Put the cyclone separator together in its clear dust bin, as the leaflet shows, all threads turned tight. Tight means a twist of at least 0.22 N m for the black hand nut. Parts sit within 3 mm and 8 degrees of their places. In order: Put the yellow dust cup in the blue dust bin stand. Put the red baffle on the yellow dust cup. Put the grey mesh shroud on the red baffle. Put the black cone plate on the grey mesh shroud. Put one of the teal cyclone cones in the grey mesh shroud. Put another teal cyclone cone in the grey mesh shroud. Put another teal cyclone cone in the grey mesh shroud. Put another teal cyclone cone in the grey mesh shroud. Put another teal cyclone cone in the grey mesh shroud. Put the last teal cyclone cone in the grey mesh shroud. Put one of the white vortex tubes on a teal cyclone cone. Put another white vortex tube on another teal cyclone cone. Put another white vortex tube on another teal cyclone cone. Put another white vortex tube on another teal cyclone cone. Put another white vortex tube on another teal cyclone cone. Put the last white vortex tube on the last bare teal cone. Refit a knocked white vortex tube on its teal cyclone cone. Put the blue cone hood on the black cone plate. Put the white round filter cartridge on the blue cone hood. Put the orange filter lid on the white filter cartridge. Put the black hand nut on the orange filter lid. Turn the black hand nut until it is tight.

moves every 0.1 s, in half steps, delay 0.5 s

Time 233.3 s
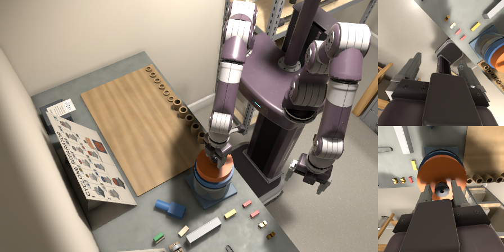C555 R527768401500600500431500572050e540671457 L596749369500600500410500544094e601639414

R501500502499394502500
R501498504499396502500
R501498504500394500500
R501498504500394500500
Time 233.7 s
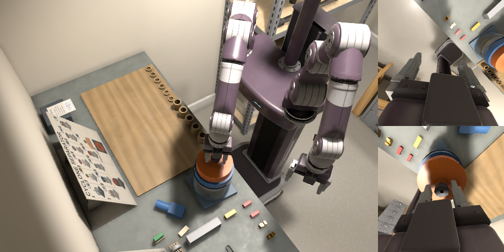C555 R527768401500600500400500502050e540671457 L596749369500600500410500544094e601639414

R501498504500394500500
R501498504499394502500
R501498504499394502500
R501498504500394500500
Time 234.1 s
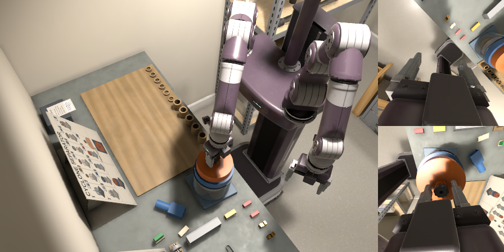C555 R527768401500600500427500431050e540671457 L596749369500600500410500544094e601639414

R501498502500396500500
R499498502500394500500
R499498504498394499500
R499498504498402499500
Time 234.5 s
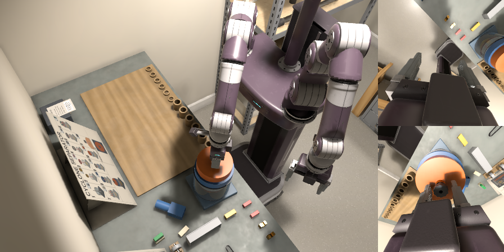C555 R527768401500600500498500400050e540671457 L596749369500600500410500544094e601639414

R501498504500438500500
R501498504500478500500
hold
R499498502500500500460
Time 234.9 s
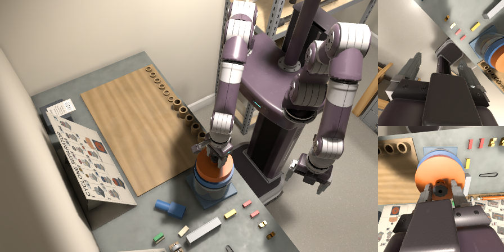C555 R527768401500600501569501428050e540671457 L596749369500600500410500544094e601639414

R499498502500500500460
R502498501498502499465
hold
R502498501500508500500
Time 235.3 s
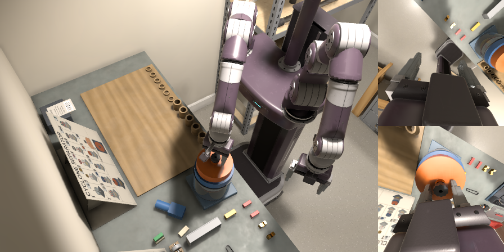C555 R527768401500600500591500458050e540670457 L596749369500600500410500544094e601639414

R502498501500544500500
R504498501498582499500
R504498501500602500500
R504498501500606500500
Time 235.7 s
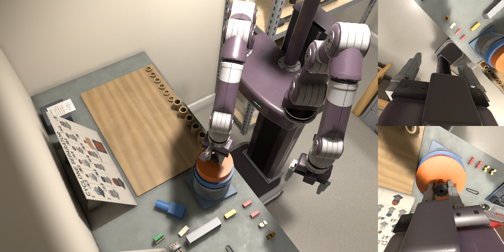C555 R527768402500600500591500457035e540670457 L596749369500600500410500544094e601639414

R504498499500608500500
R504498499500608500500
R502498499500606500500
R502498499500606500500
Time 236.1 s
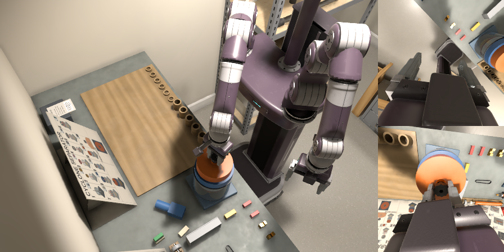C555 R527768402500600500567500426035e540670457 L596749369500600500410500544094e601639414

R502498499498608499500
R502498499498608499500
R502498499500606500500
R502498499498608499500
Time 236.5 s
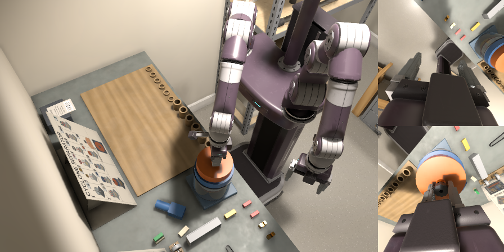C555 R527768401500600501495501400035e540671457 L596749369500600500410500544094e601639414

R502498499498608499500
R501498498498606499500
R501498498498606499500
R501498498498608499500
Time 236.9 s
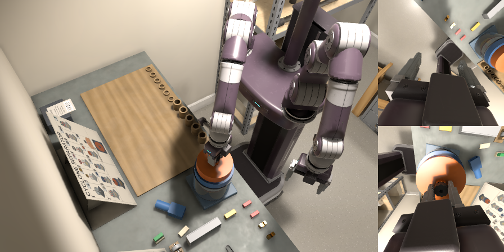C555 R527768401500600501426500432035e540671457 L596749369500600500410500544094e601639414

R501498498498608499500
R501498498498608499500
R501498498498608499500
R500498500498608499500
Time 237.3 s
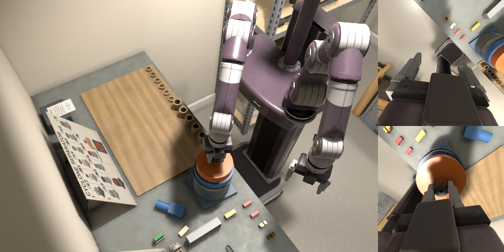C555 R527768401500600501400500504035e540671457 L596749369500600500410500544094e601639414

R500498500498608499500
R500498500498608499500
R500498500498606499500
R500498500500608500500
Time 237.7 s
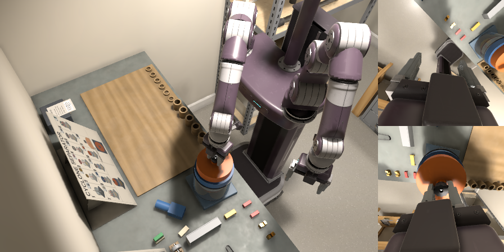C555 R527768401500600501432499573035e540671457 L596749369500600500410500544094e601639414

R500498500500606500500
R500498500498608499500
R501498502500608500500
R501498502500606500500
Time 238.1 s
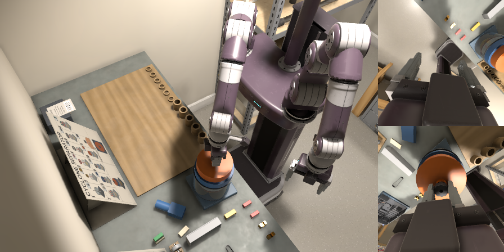C555 R527768401500600501504499600035e540671457 L596749369500600500410500544094e601639414

R502498501498606499500
R502498501500600500500
R502498501500564500500
hold
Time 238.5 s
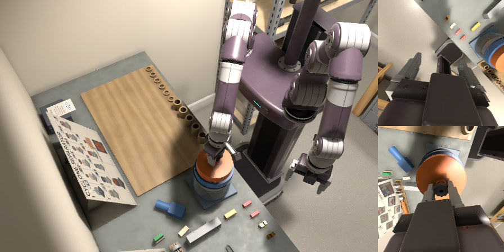C555 R527768402500600501579499561035e540671457 L596749369500600500410500544094e601639414

hold
hold
R502498501498500499515
hold
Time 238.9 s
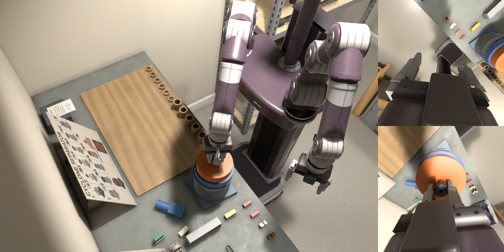C555 R527768402500600501600500502035e540671457 L596749369500600500410500544094e601639414

hold
hold
R499498504500476500500
R499498504500436500500
R499498504499406502500
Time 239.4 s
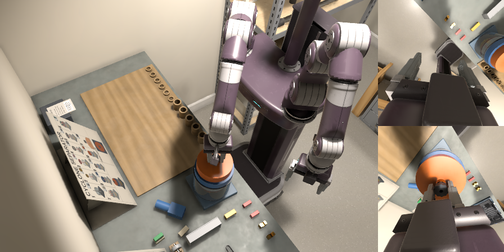C555 R527768401500600500600500498043e540670457 L596749369500600500410500544094e601639414

R499498504499394502500
R501498502500394500500
R501498502500394500500
R499498502500394500500
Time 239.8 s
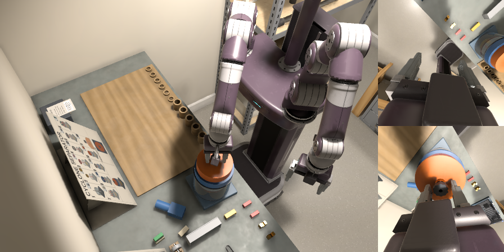C555 R527768401500600500600500504050e540670457 L596749369500600500410500544094e601639414

R499498502500394500500
R499498502500396500500
R499498502500396500500
R501498502500394500500
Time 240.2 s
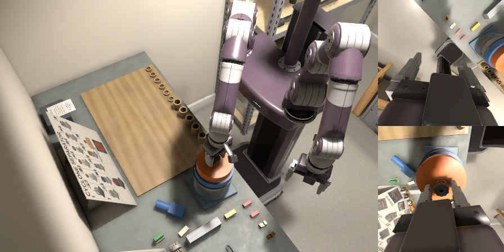C555 R527768401500600500571500570050e540670457 L596749369500600500410500544094e601639414

R502500501500392500500
R502500501500394500500
R501498502500396500500
R501498502499394502500
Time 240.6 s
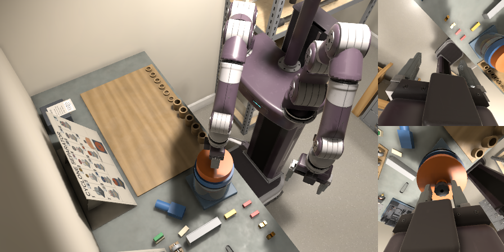C555 R526768401500600500501500600050e540671457 L596749369500600500410500544094e601639414

R501498502499394502500
R501498502500394500500
R503498505500394500500
R501498504500396500500
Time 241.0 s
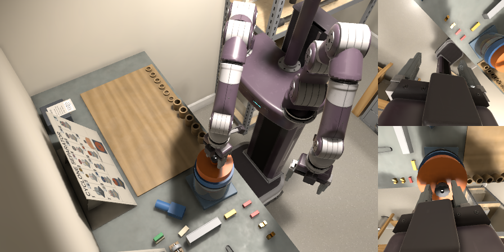C555 R527768401500600500430500572050e540671456 L596749369500600500410500544094e601639414

R501498502500396500500
R501498502500394500500
R503498505499394502500
R501498504499394502500
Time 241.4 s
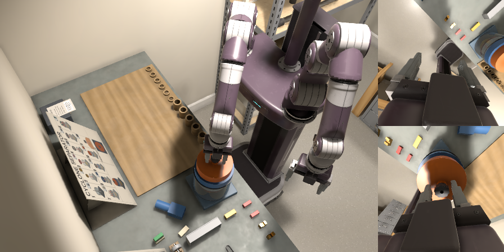C555 R527768401500600500400500501050e540671456 L596749369500600500410500544094e601639414

R501498504500394500500
R501498504500394500500
R501498504500396500500
R501498504500396500500
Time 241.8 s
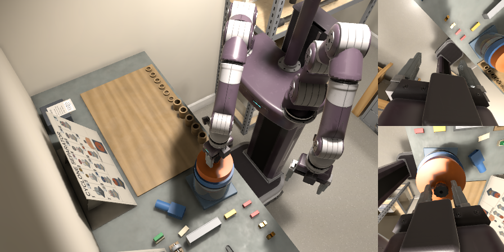C555 R527768401500600501428501431050e540671456 L596749369500600500410500544094e601639414

R499498502498394499500
R499498504498394499500
R499498504500396500500
R499498504500418500500
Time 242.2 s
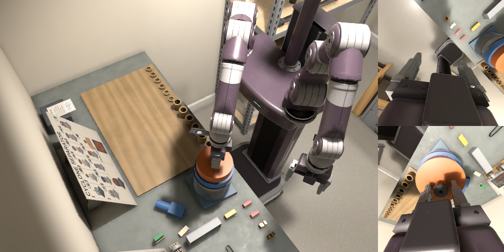C555 R527768401500600501498501400050e540671457 L596749369500600500410500544094e601639414

R501498502500460500500
hold
hold
R499498502498500499460
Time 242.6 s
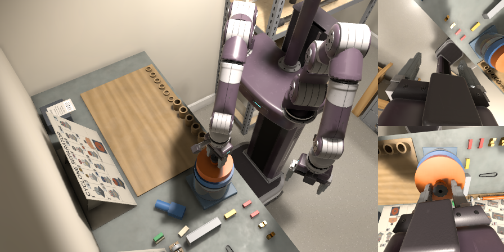C555 R527768401500600500569500427050e540670457 L596749369500600500410500544094e601639414

R499498504498500499460
R501498502500500500463
hold
R503498503498524499500
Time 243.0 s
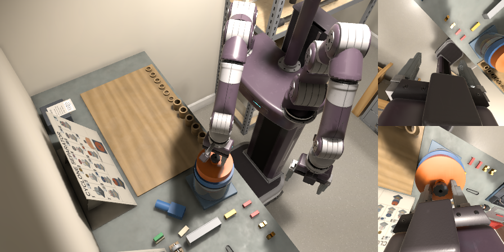C555 R527768401500600501591500458050e540671457 L596749369500600500410500544094e601639414

R504498501500566500500
R504498501500596500500
R504498501500604500500
R504498501500606500500
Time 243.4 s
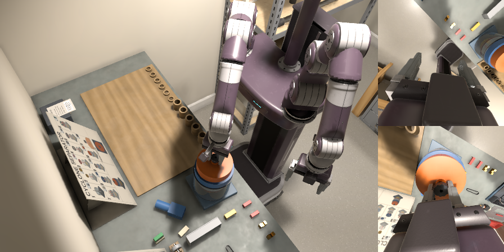C555 R527768401500600501591500458034e540670457 L596749369500600500410500544094e601639414

R504498501500608500500
R504498499500608500500
R504498499500608500500
R504498499498606499500
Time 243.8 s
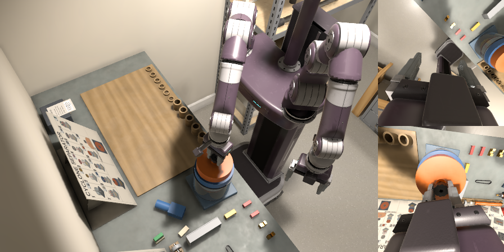C555 R527768401500600500567500426034e540670457 L596749369500600500410500544094e601639414

R504498499498608499500
R502498499500608500500
R503498497498608499500
R503498497498606499500
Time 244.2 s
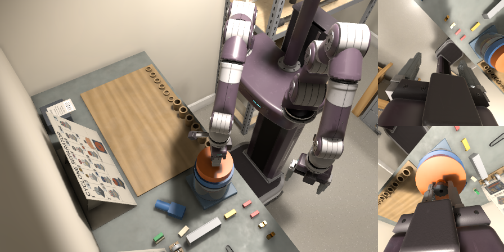C555 R527768401500600501495501400034e540670457 L596749369500600500410500544094e601639414

R503498497498608499500
R501498496498608499500
R501498496498608499500
R501498498498608499500
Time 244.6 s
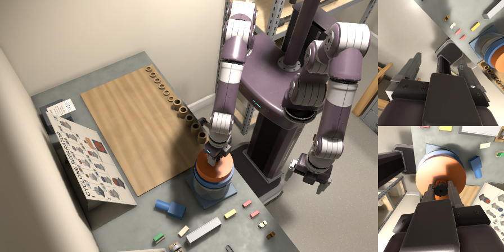C555 R527768401500600501426500433034e540671457 L596749369500600500410500544094e601639414

R501498498498608499500
R501498498498606499500
R501498498498606499500
R499498498498608499500
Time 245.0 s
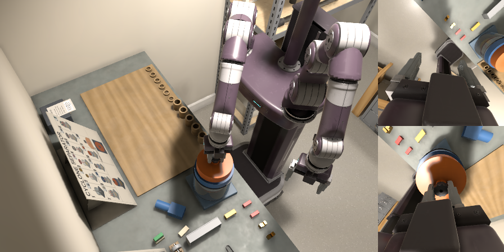C555 R527768401500600501400500504034e540671456 L596749369500600500410500544094e601639414

R498498499498608499500
R500498500498608499500
R500498500500606500500
R500498500500606500500
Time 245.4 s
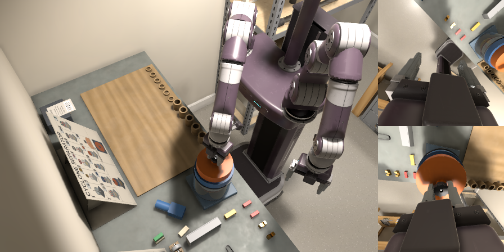C555 R527768401500600501432499573034e540671457 L596749369500600500410500544094e601639414

R499498502500606500500
R499498502500608500500
R499498502500608500500
R501498502500606500500
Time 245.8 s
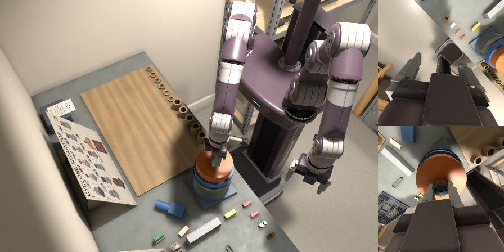C555 R527768401500600501504499600034e540671457 L596749369500600500410500544094e601639414

R501498502500606500500
R501498502500582500500
R501498502500540500500
hold
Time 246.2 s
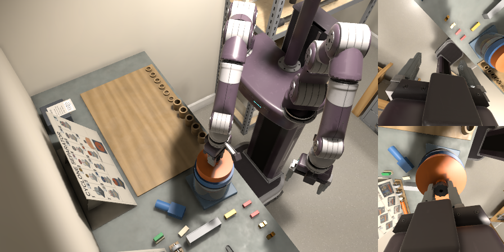C555 R527769401500600501573499568034e540671457 L596749369500600500410500544094e601639414

hold
R501498502500500500516
hold
hold
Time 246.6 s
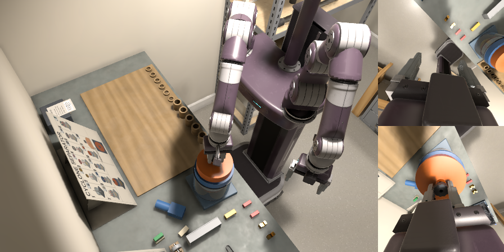C555 R527769401500600500600500503034e540670457 L596749369500600500410500544094e601639414

hold
R501498504499494502500
R499498504499458502500
R499498502500418500500
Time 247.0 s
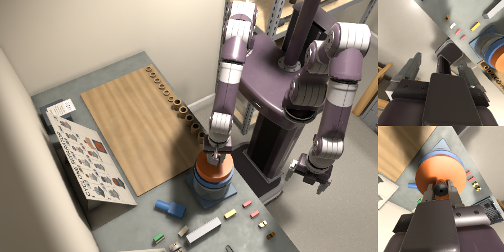C555 R527769401500600500600500498048e540671457 L596749369500600500410500544094e601639414

R499498502500398500500
R499498502500394500500
R499498502500392500500
R499498502500394500500
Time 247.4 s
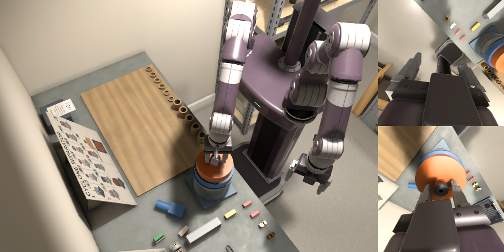C555 R527769401500600500600500500050e540670457 L596749369500600500410500544094e601639414

R501498502500394500500
R501498502500396500500
R501500502500394500500
R499500502500396500500
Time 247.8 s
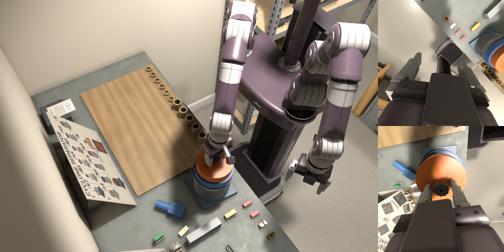C555 R527769401500600500578500563050e540671457 L596749369500600500410500544094e601639414

R499498502500394500500
R501498502500394500500
R501498502500396500500
R501498502500394500500
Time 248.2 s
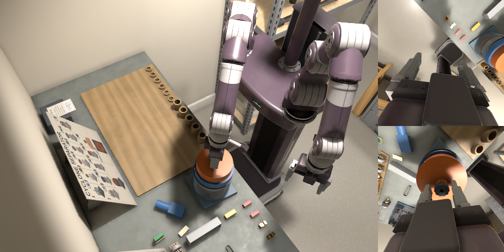C555 R527768401500600500511500599050e540671457 L596749369500600500410500544094e601639414

R501498502500394500500
R501498502500396500500
R501498502499394502500
R501498502499394502500
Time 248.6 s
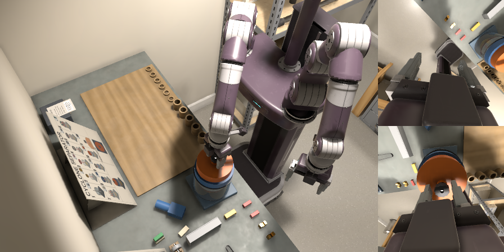C555 R527769401500600500438500578050e540671457 L596749369500600500410500544094e601639414

R503498503500396500500
R503498503500394500500
R501498504500394500500
R501498504500396500500
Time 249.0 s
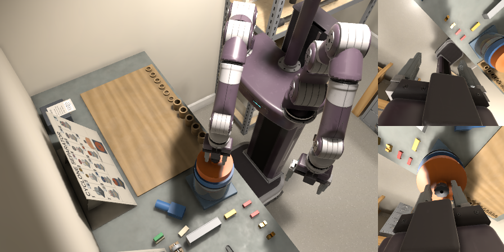C555 R527769401500600500401500512050e540671456 L596749369500600500410500544094e601639414

R501498504500396500500
R501498504499396502500
R501498504498394501500
R501498504498394499500
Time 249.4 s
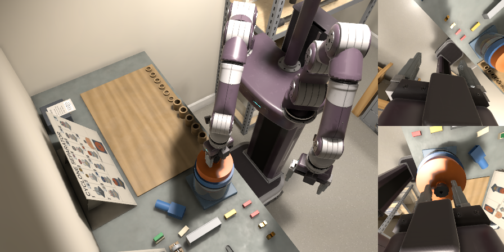C555 R527769401500600500421500438050e540671456 L596749369500600500410500544094e601639414

R499498504500394500500
R499498504500394500500
R499498502500394500500
R499498504499402502500
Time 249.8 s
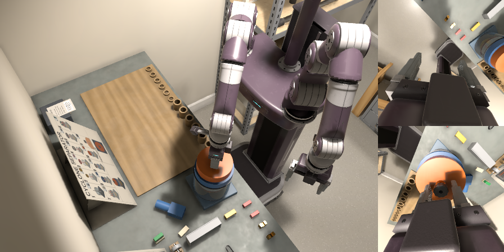C555 R527769401500600501487501401050e540671457 L596749369500600500410500544094e601639414

R501498504499438502500
R501498502500478500500
R501498502
R501498502498500499460
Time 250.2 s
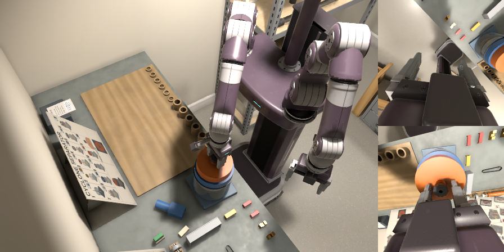C555 R527769401500600500561500421050e540671457 L596749369500600500410500544094e601639414

R501498502498500499460
R499498504500500500460
R503498503500500500490
R503498503500508500490
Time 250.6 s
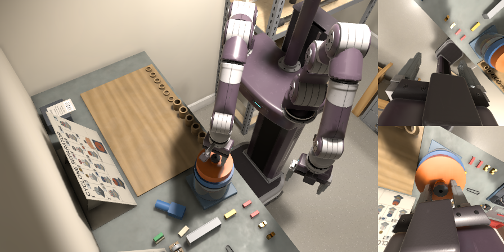C555 R527769401500600501590501457050e540671457 L596749369500600500410500544094e601639414

R503498503500544500490
R504498501500582500500
R504498501501602498500
R504498501501606498500
